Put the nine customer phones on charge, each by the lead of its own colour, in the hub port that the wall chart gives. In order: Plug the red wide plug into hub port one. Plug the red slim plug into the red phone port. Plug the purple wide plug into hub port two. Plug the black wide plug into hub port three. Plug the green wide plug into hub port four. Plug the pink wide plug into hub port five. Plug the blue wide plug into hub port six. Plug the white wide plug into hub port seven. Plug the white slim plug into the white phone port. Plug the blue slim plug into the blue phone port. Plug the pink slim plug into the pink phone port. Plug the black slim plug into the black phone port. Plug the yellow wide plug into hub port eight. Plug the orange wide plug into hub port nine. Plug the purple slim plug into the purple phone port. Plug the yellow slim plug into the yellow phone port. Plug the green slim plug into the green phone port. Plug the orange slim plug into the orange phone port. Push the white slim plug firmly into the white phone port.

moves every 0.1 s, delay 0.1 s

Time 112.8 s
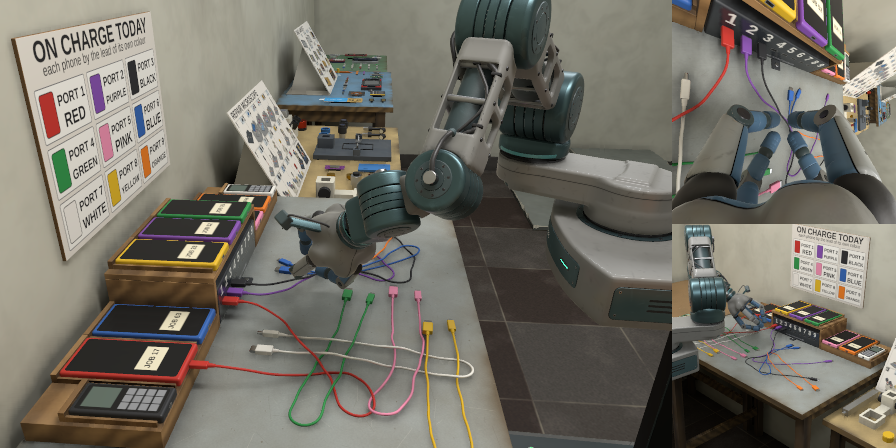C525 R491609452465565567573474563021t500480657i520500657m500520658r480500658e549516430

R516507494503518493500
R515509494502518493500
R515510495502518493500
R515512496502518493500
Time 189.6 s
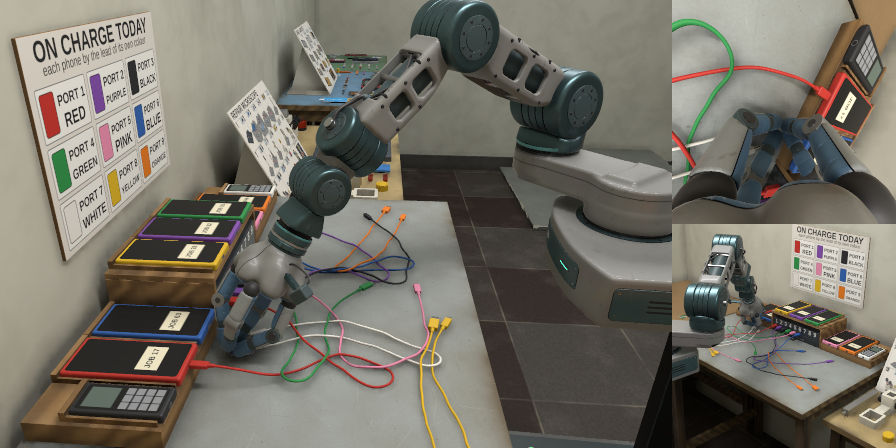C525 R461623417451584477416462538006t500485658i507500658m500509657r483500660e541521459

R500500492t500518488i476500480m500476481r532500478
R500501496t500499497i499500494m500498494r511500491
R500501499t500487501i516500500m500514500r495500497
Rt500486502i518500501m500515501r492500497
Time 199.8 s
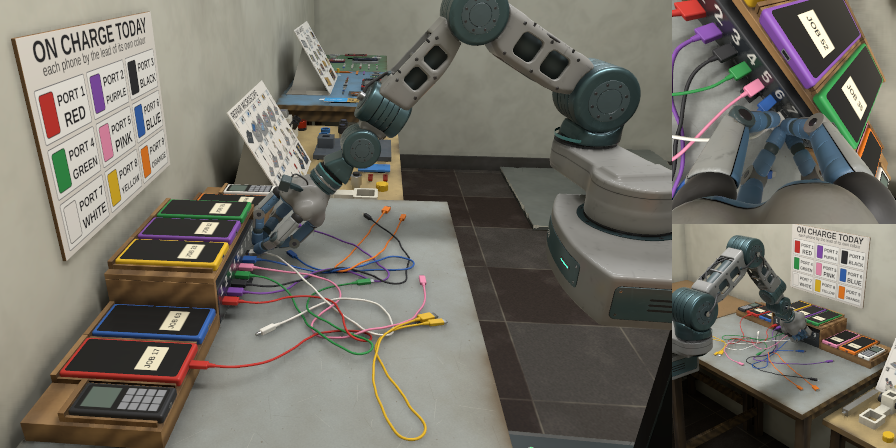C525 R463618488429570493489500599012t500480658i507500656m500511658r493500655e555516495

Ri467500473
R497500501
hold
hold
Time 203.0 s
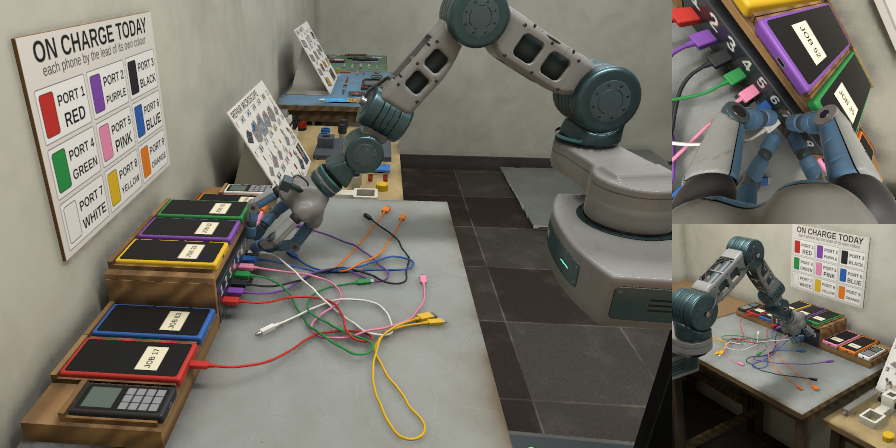C525 R462617487424564493489498599032t500473657i518500654m500524657r476500656e555517494

R502497498509495500500i515500504
R502497497512493499500i514500503m500501500
R503497496514492498500i513500503
R504497495516491498500i512500503
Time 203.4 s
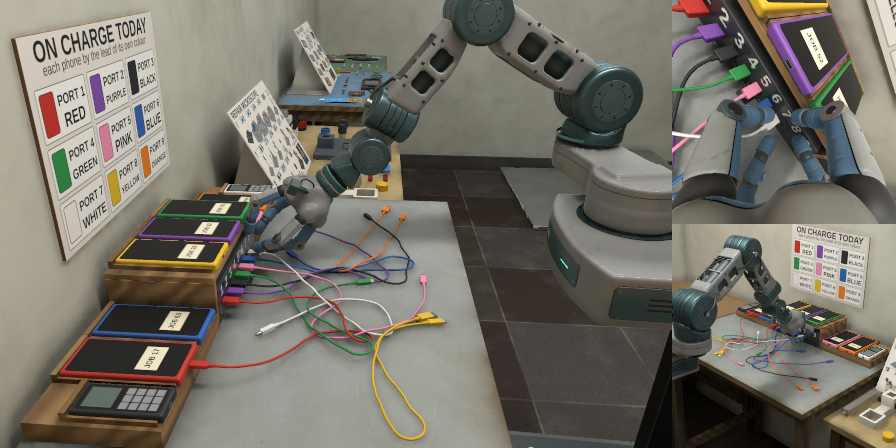C525 R463616487423563496484486598040t500470657i527500656m500529657r470500657e556516492

R504497495516491499500i510500503
R505496495515491499500
R505498497514492499500i506500502e505498492
R502500498509495500500i502500501
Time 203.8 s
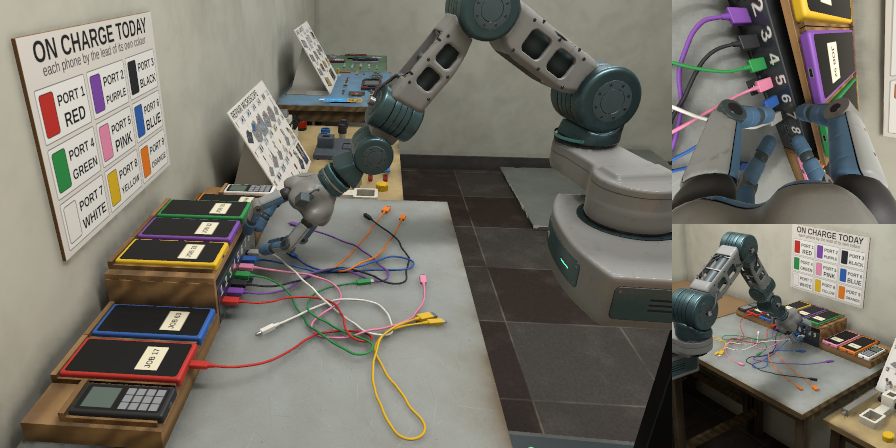C525 R465614486424565501471465589040t500470657i536500658m500529657r470500657e557514489

R501500500i494500499
Ri492500498
Ri492500498
R501500500501500500500
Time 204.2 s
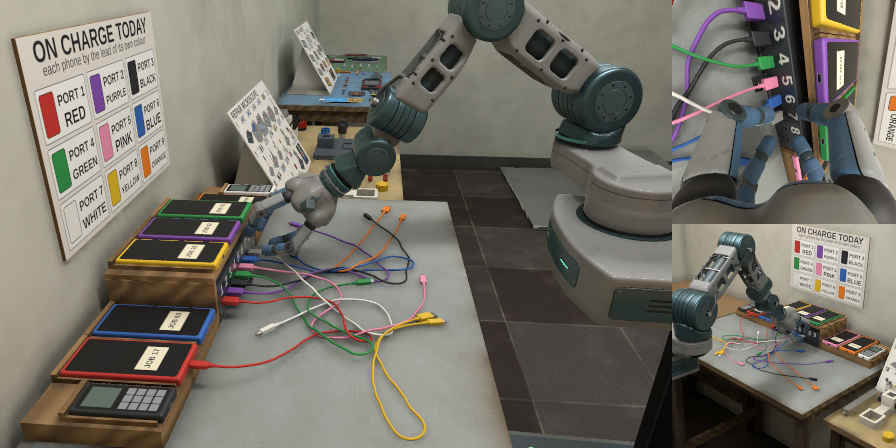C525 R466614485424565502467459585040t500470657i534500659m500529657r470500657e558514487

R502500499506497500500
R503500498511493501500
R504502497511493501500
R503504498508496500500
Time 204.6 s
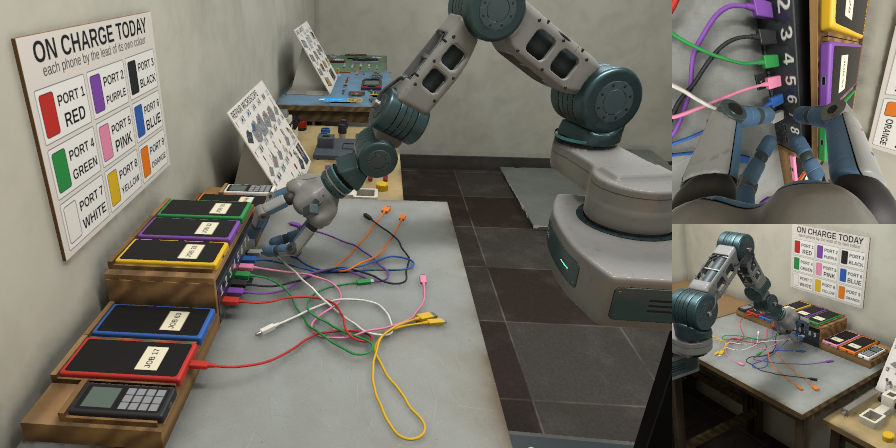C525 R466614485424564504463451579040t500470657i530500657m500529657r470500657e558514486

R500508499504498500500
R499511500t500504500i495500500m500495500r505500500
R499508501
Rt500504500i495500500
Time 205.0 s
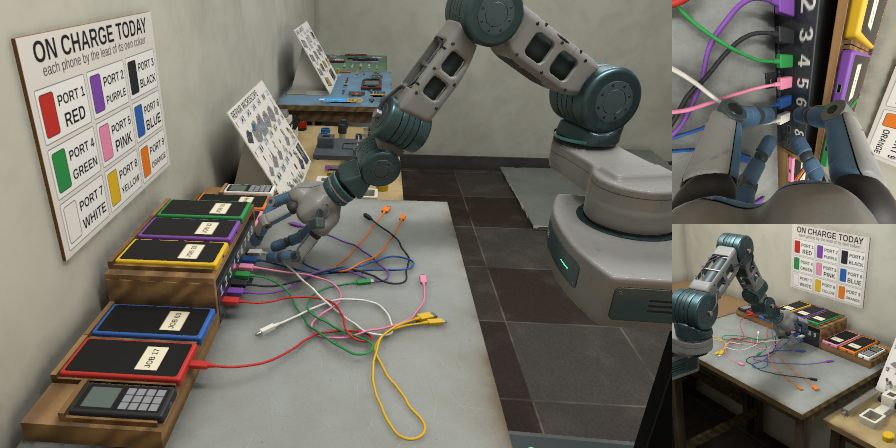C525 R467618484423564506460446574039t500471657i529500657m500529657r471500657e556516484

R500501500t500504500i495500500m500495500r505500500
Rt500504500i495500500m500495500r505500500
R500501500t500504500i495500500r505500500
R500501500t500504500i495500500m500495500r505500500
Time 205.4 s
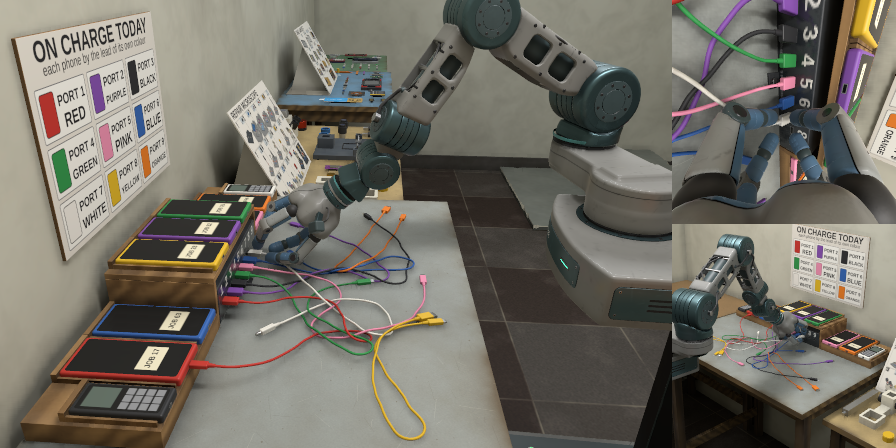C525 R467619484423564506460446574028t500476657i523500657m500523657r477500657e555516484

R500501500t500505500i495500500m500495500r505500500
R500501500t500505500i495500500m500495500r505500500
R499501500t500505500i495500500m500495500r505500500
Rt500505500i495500500m500495500r505500500
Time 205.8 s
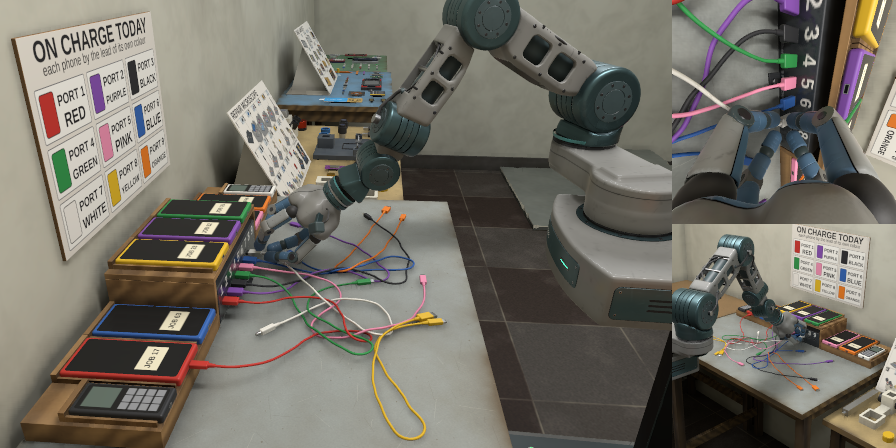C525 R467619484423564506460446574017t500481657i517500657m500517657r483500657e555517484

R499500500t500505500i495500500m500495500r505500500
Rt500505500i495500500m500495500r505500500
R498500501t500506500i495500500m500495500r505500500
Rt500501500i494500500m500494500r500500499
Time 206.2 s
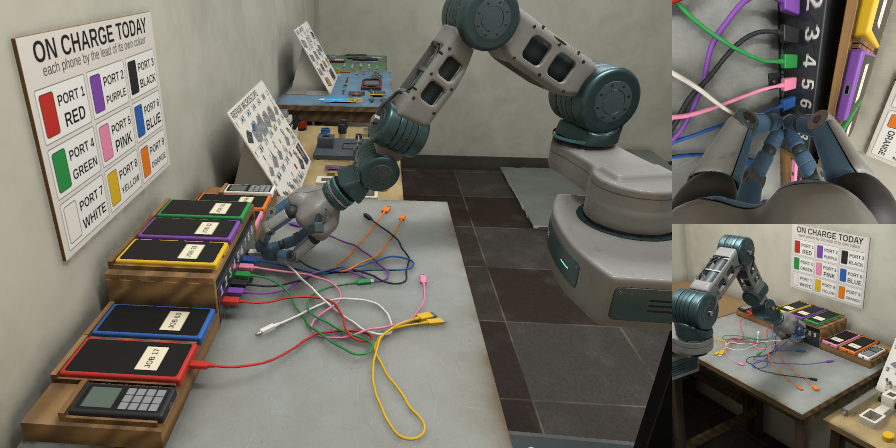C525 R467619484423564506460446574008t500485658i512500658m500512658r487500658e555517484

R497499500t500500499i494500499m500493499r500500499
R496499500i492500499m500492499
Ri491500498m500491498
R498500500t500504498i493500496m500493496r504500498
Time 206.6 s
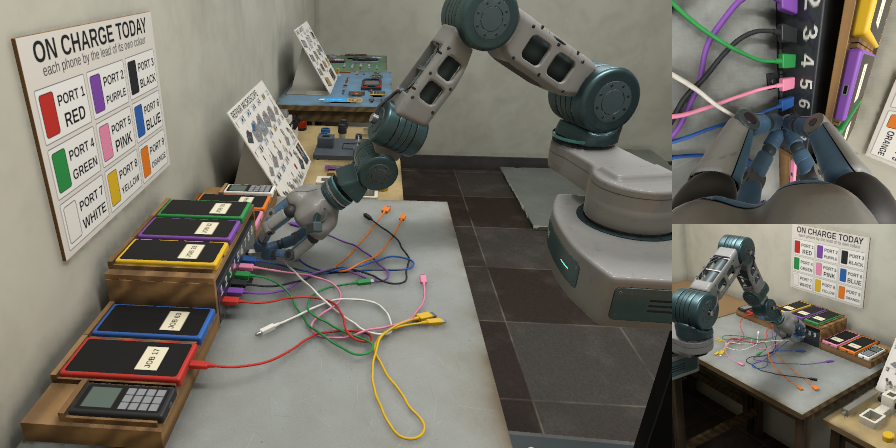C525 R466619484423564506460446574006t500485658i511500660m500511660r486500658e555517484

Rt500507497i489500493m500488493r509500496
R499500500t500507497i488500492m500488492
Rt500507497m500487492r510500495
Ri487500492m500486492r510500495
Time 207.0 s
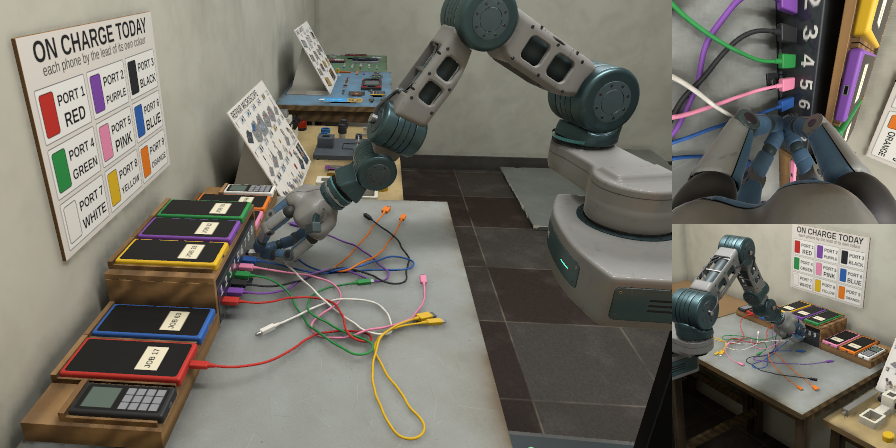C525 R466619484423564506460446574003t500488657i510500659m500510659r488500657e554517484

Rt500504500i492500498m500492498r504500500
R496500501r502500501
R494500501t500504500r499500500
R492499501t500506499m500491497
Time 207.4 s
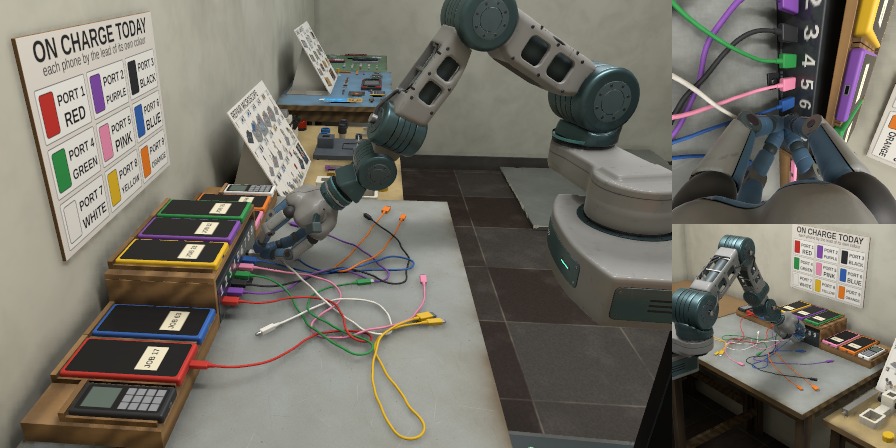C525 R466619484424564506460446574003t500488658i510500661m500511661r488500658e554517484

R492499501t500507499
R493499502t500506497i489500494m500488494r508500497
R493498503t500508495i484500492m500484492r513500495
R492498503
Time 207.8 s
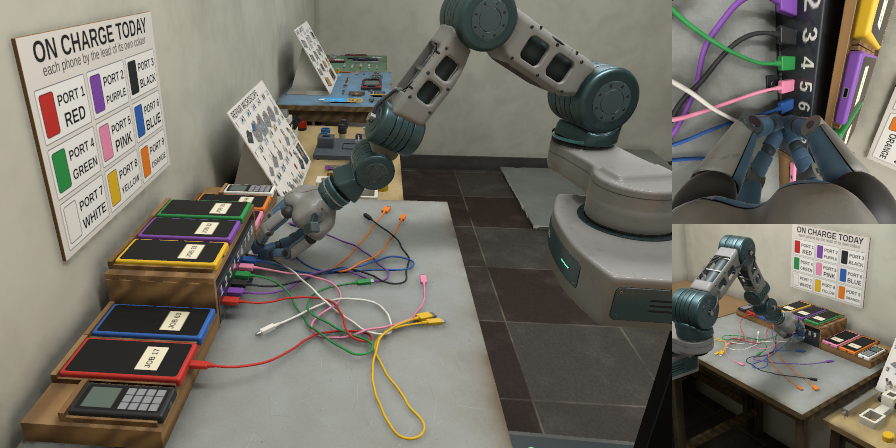C525 R465619484424565505459446574003t500487660i510500661m500510661r485500659e554517485

R491497502m500485492
hold
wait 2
R490496502
hold
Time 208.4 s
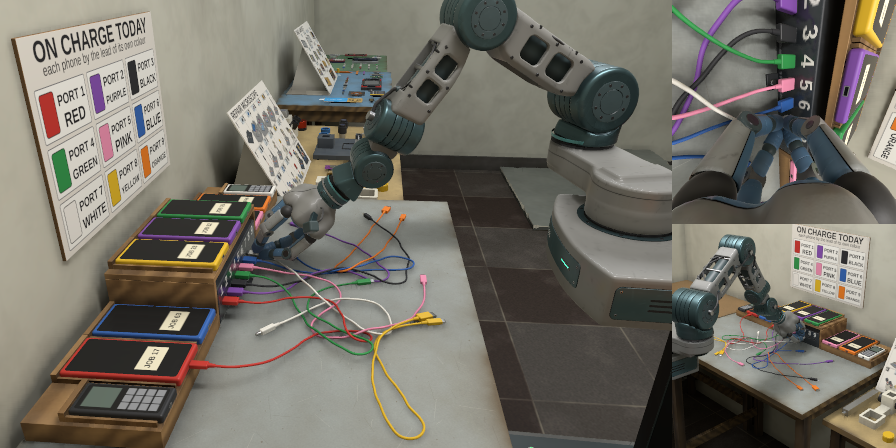C525 R465619484425566506459447574003t500487659i510500661m500509661r486500659e554517485

R490495501
R490495501
R489494501
hold
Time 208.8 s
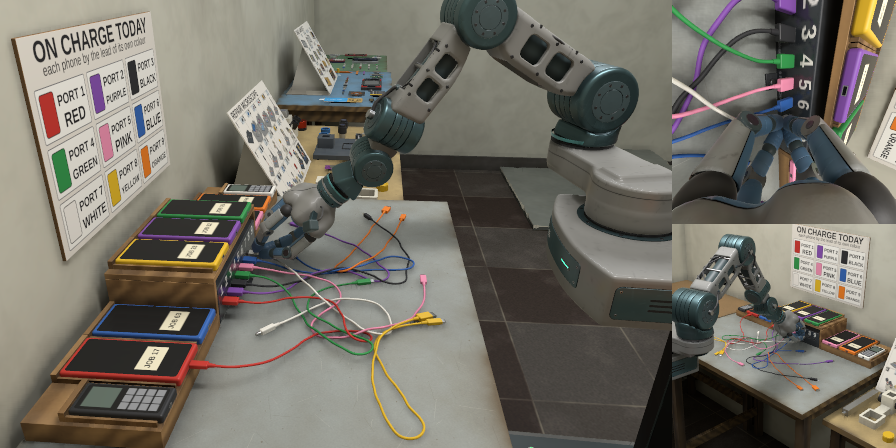C525 R465619484425566506459447574003t500487659i510500661m500509661r486500659e554517485

R490496501
hold
R490499501
R493501501
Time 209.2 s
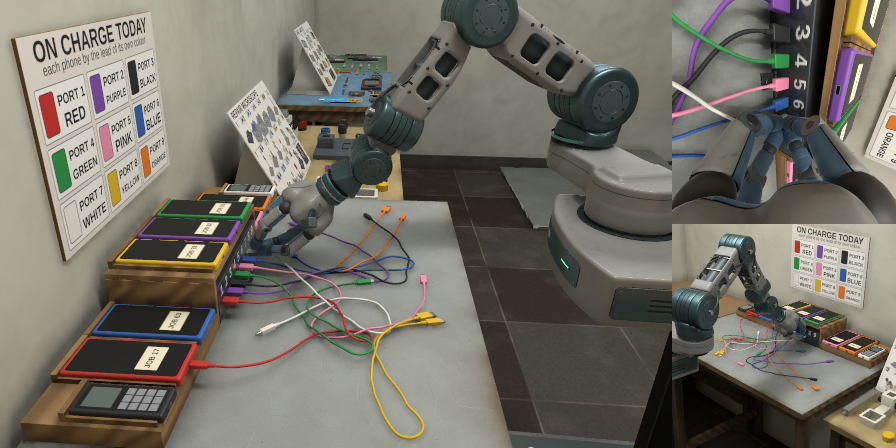C525 R464618485424565506459447574003t500487659i510500661m500509661r487500659e554516485

R492501501
R491502501
hold
hold
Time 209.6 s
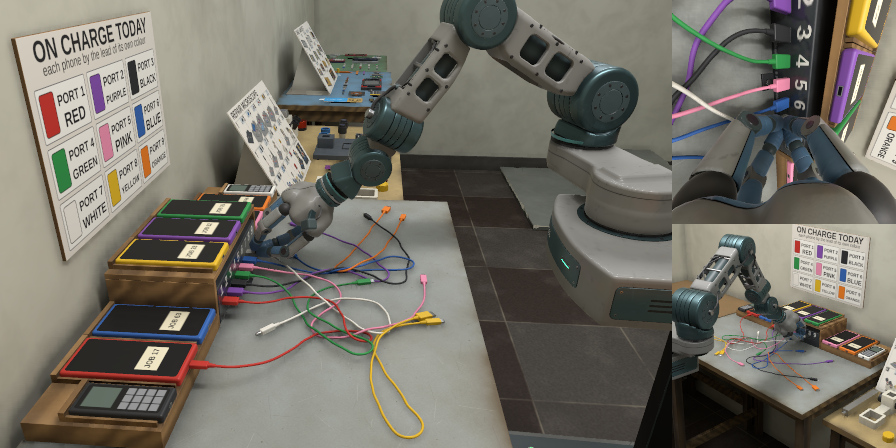C525 R464618484424565506459446574003t500487659i510500661m500509661r487500659e554517485

hold
R499501501500500501500
R500500501500500502500i485500492
R500499501t500504497i491500494m500491494r506500496
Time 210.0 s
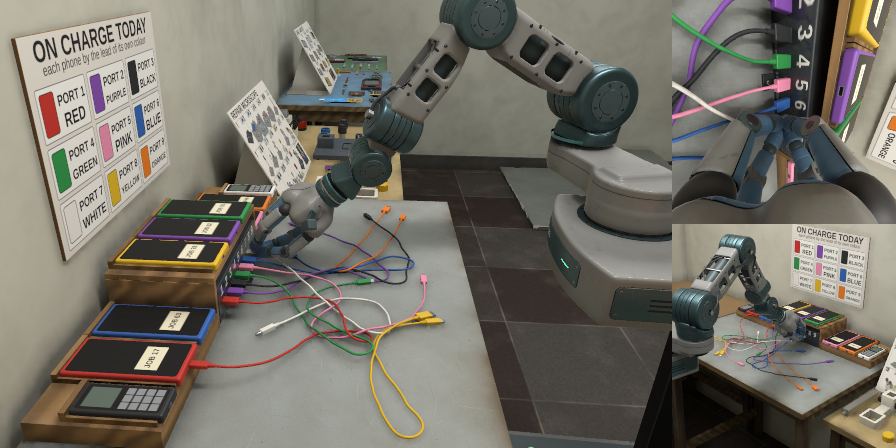C525 R464618484424565506459447574002t500488658i510500661m500509661r488500658e554517485

R500496500t500497499i502500496m500502496r498500498
R502493500t500492499i511500498m500511498r492500499
R505490500t500492500i510500498m500510498
R509484500
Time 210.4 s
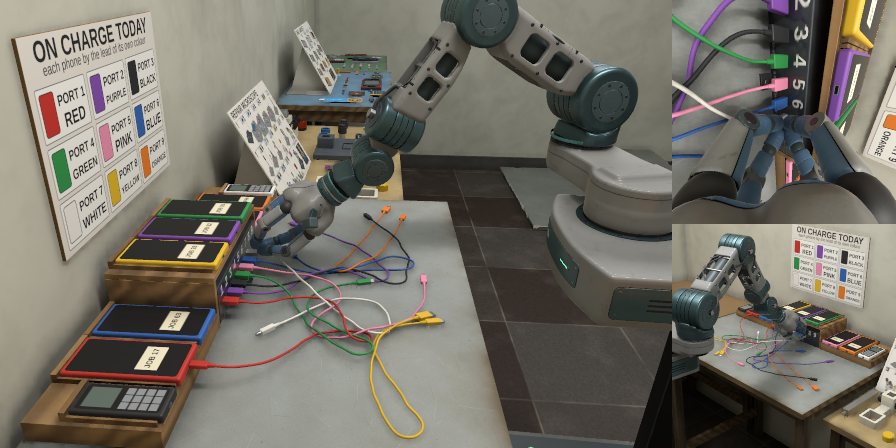C525 R465617484423564506460446574008t500486657i513500658m500513659r486500657e555516485

R510481500i503500499m500503499
R507487499
hold
R500500500
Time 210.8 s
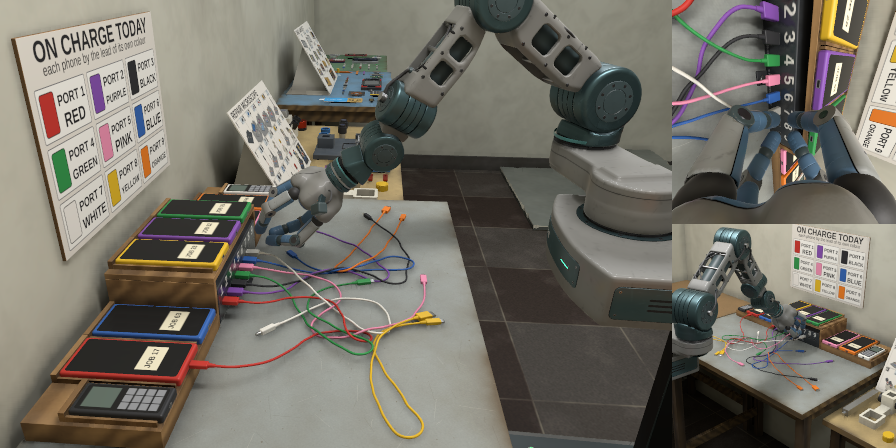C525 R468610484423564506460446574021t500480657i520500657m500520658r481500657e560510485

hold
R501499499t500501500i499500500m500499500r501500500
R508495492500503497500
R516489484499507493500
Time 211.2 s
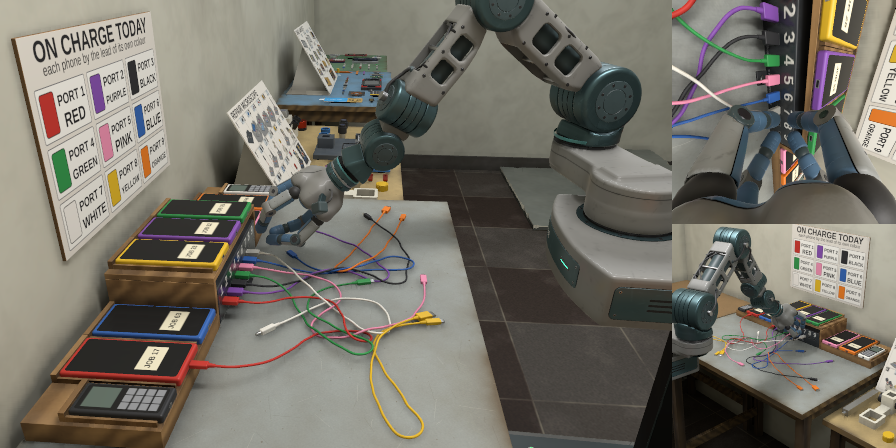C525 R468610484423564506460446574020t500480657i520500657m500520657r480500657e560510485

R522483475499510489500
R524483472498511486500
R521486470497512486500
R516490471497513486500
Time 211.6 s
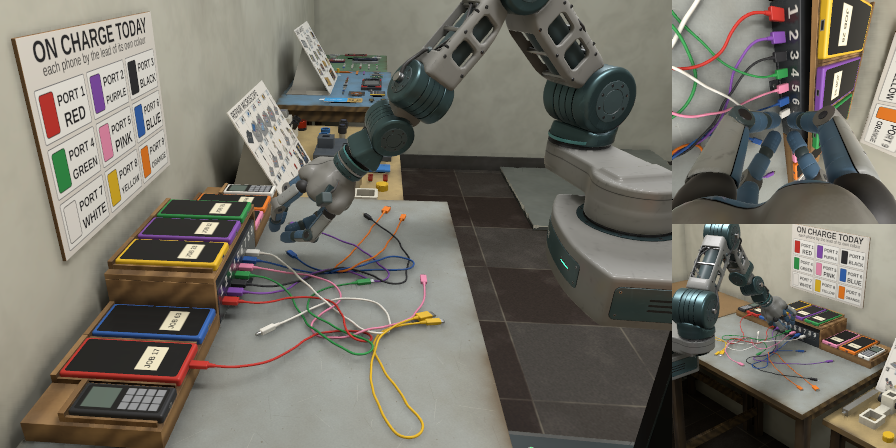C525 R477604475435574513462453580019t500481657i519500657m500519657r481500657e566502478

R511494470496513485500
R507497471495513485500
R505500472495513486500
R503502471494513486500
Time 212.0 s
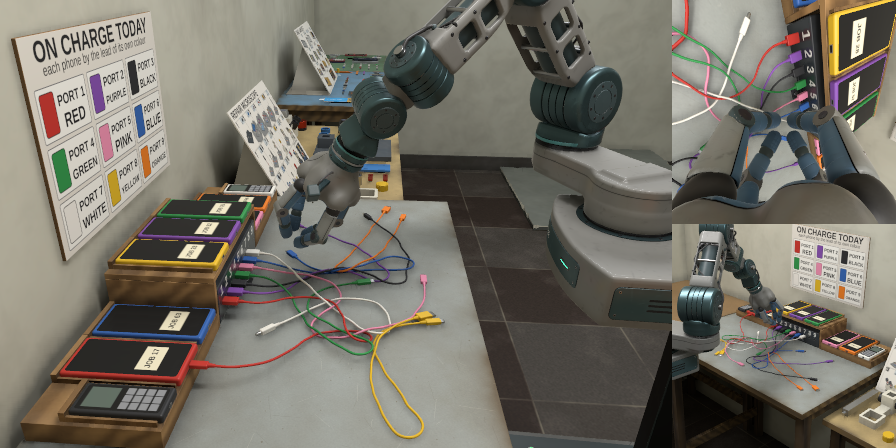C525 R483602463454587518470466589019t500481657i519500657m500519657r481500657e564500472

R500503471493513487500e480512487
R497505473493513487500
R495508474492512488500
R490512474491512488500
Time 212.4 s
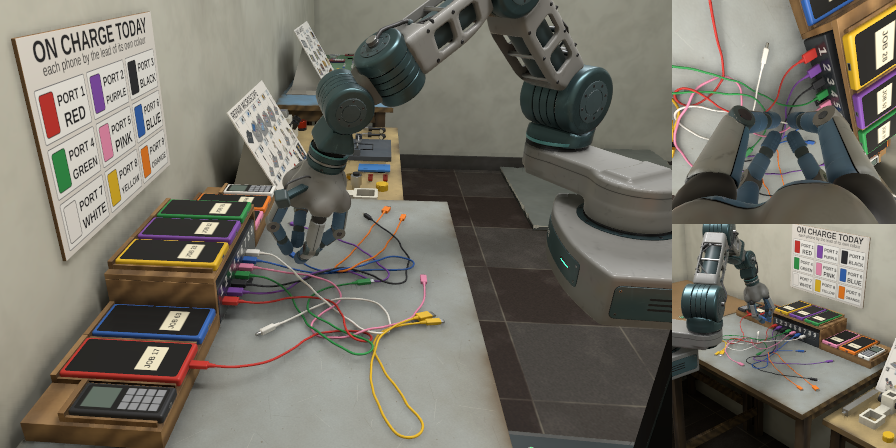C525 R484603451476596516483479596019t500481657i519500657m500519657r481500657e555504466

R485516475491512489500
R481519477491511490500
R481518481492510492500
R485514486493508495500
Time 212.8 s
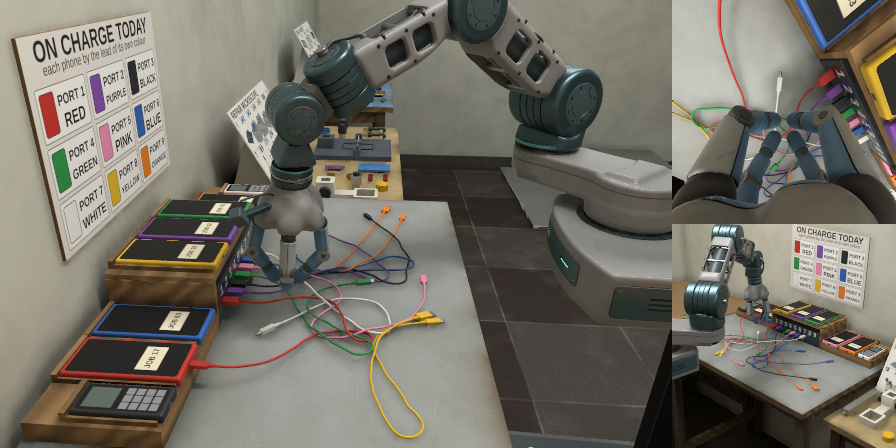C525 R479610440494600507498493600019t500481657i519500657m500519657r481500657e541513462

R492508493495504498500
hold
hold
R500500500500500500500
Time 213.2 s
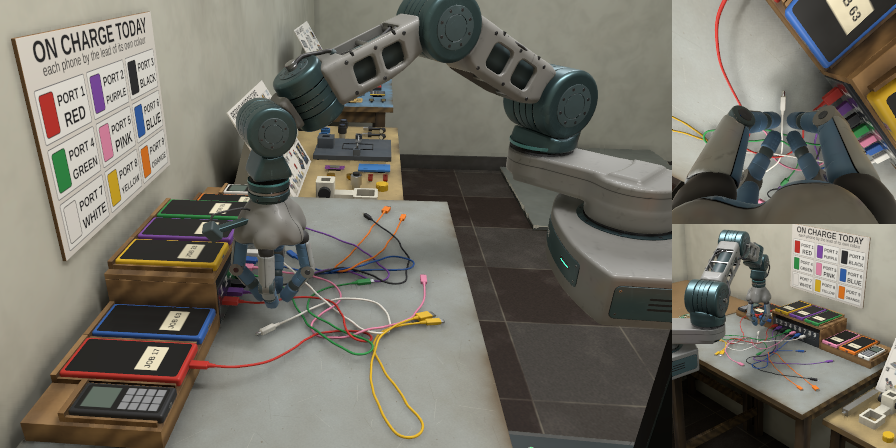C525 R475614436500600500505500600019t500481657i519500657m500519657r481500657e535518462

hold
hold
R498511497500501500500
R496522495500502500500
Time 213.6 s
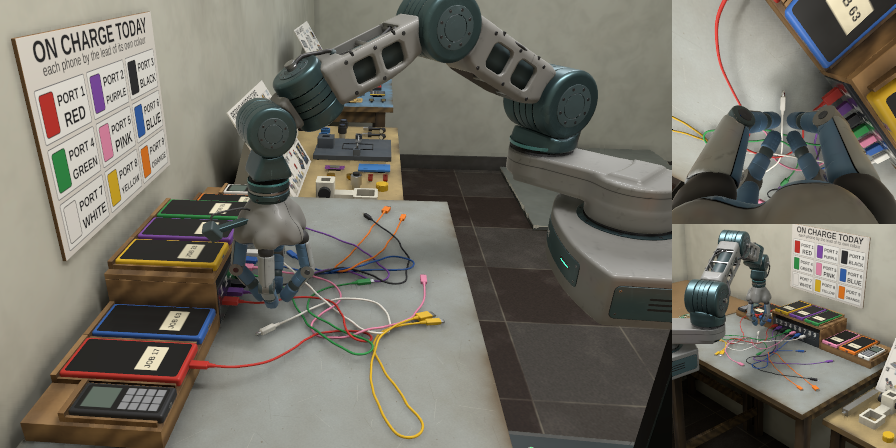C525 R475614436500600500505500600019t500481657i519500657m500519657r481500657e535518462

R496524495500502500500
R497517497499502500500
R499512498
R499510499
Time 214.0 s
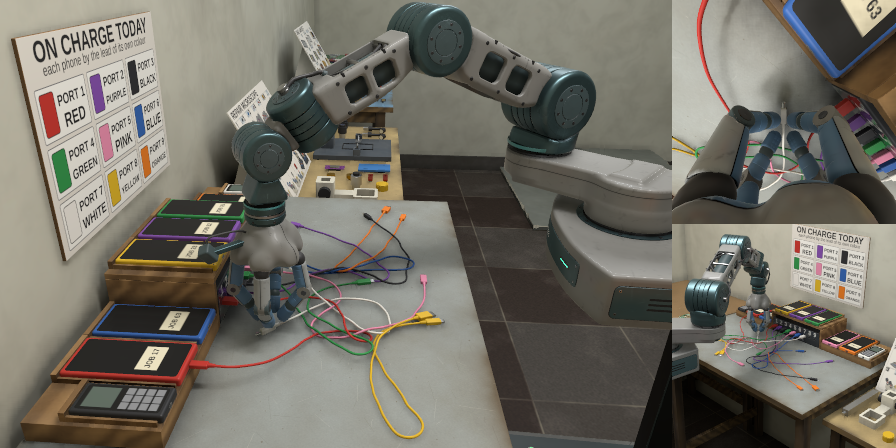C525 R473622434500600500508500600019t500481657i519500657m500519657r481500657e531523460

R499508500
R500506501
hold
R500501500
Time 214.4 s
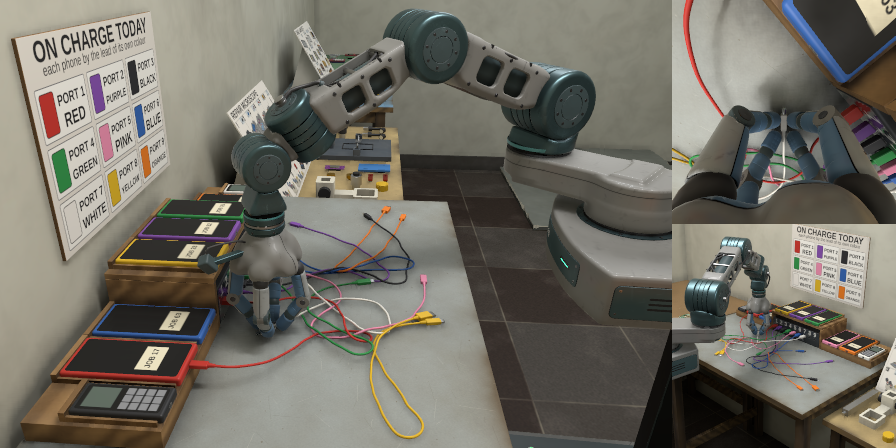C525 R473626434500600500508500600019t500481657i519500657m500519657r481500657e530525459

hold
hold
Rt500505500i496500500m500495500r504500500
R500501500
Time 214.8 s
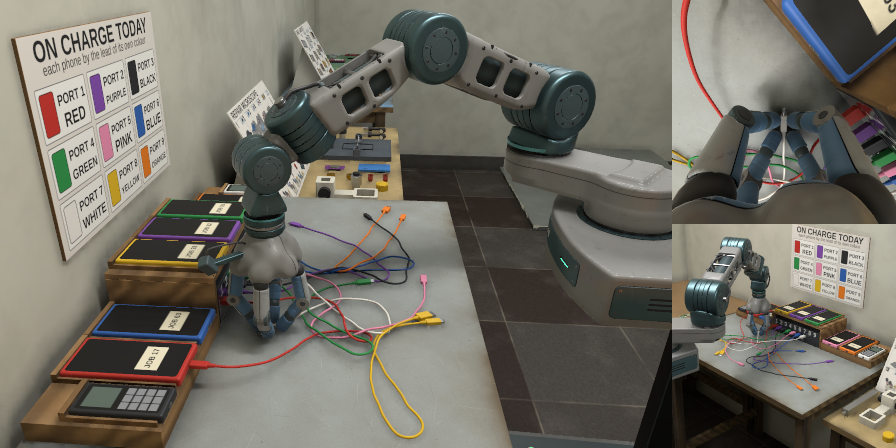C525 R473627434500600500508500600019t500481657i519500657m500519657r481500657e530525459

Rt500503500i495500500m500495500r504500500
R500502500t500499500i501500500m500499500
Rt500508496i489500494m500488494r510500495
Rt500518490i475500485m500475485r524500486
R500501500t500526483i464500474m500464473r534500474
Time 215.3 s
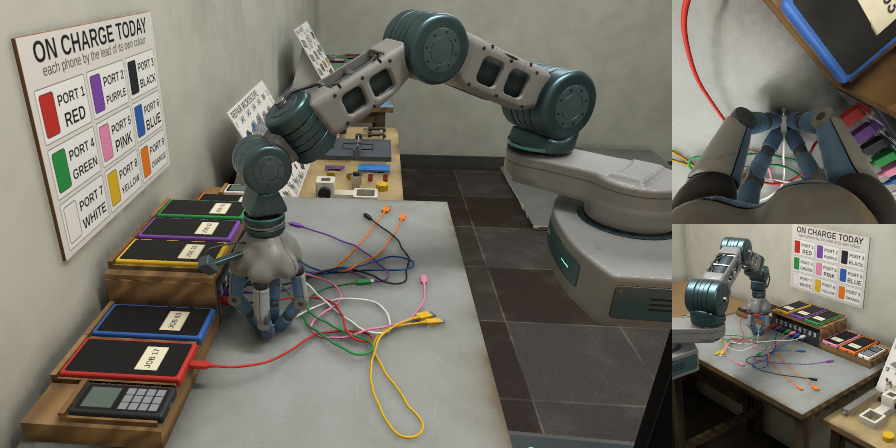C525 R473627434500600499508501600013t500483658i517500658m500515658r485500658e530525459

R500501500t500525484r534500475
Rt500520488i471500479m500472479r527500480
Rt500520487i470500478m500473479r526500480
Rt500521486i469500477m500472478r527500479
